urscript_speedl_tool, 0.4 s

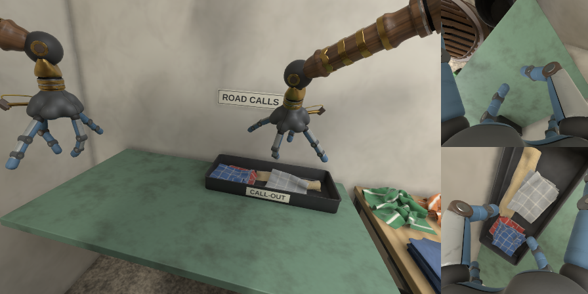R 254 284 769, 10 93 36, -58 35 -74, 89, tips 0 -55 179, 146 0 157, 0 54 178, -145 0 158. L -457 279 620, 0 100 0, -97 0 22, 40, tips 0 30 179, 146 0 158, 0 -29 179, -146 0 157. Base. Camera 485, 2 36 93, 100 -6 0

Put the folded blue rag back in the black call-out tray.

speedl(in_tool([0.028, 0.037, -0.043, -0.09, 0.06, 0.26]), a=5) # right
rq_move(100) # right
set_thumb([0.000, -0.043, 0.000]) # right
set_index([0.000, 0.000, 0.000]) # right
set_middle([0.000, 0.043, 0.000]) # right
set_ring([0.000, 0.000, 0.000]) # right
speedl(in_tool([0.000, 0.000, 0.000, 0.00, 0.00, 0.00]), a=5) # left
rq_move(169) # left
set_thumb([0.000, 0.042, 0.000]) # left
set_index([0.000, 0.000, 0.000]) # left
set_middle([0.000, -0.040, 0.000]) # left
set_ring([0.000, 0.000, 0.000]) # left
set_base([0.000, 0.000, 0.000])
